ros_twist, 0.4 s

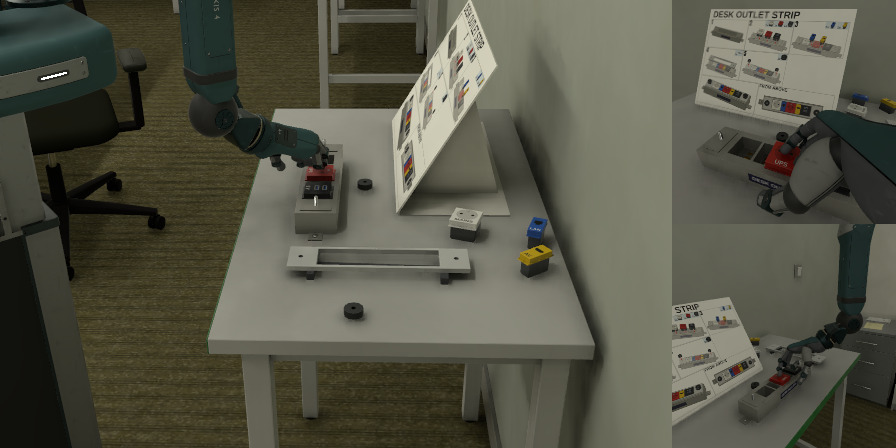R 35 542 913, -46 41 -79, 64 77 2, 36, tips 15 12 124, 16 81 125, 6 44 74. Base. Camera 1156 -211 1536, -71 52 -48, 60 80 -2

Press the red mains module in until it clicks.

twist: {linear: {x: 0.077, y: 0.030, z: 0.042}, angular: {x: 0.06, y: -0.02, z: -0.12}}
gripper: {position: 0.039}
thumb: {thumb_x: 0.000, thumb_y: -0.004, thumb_z: 0.000}
index: {index_x: -0.001, index_y: 0.010, index_z: 0.002}
middle: {middle_x: 0.000, middle_y: 0.000, middle_z: 0.000}
cmd_vel: {linear: {x: 0.000, y: 0.000}, angular: {z: 0.000}}
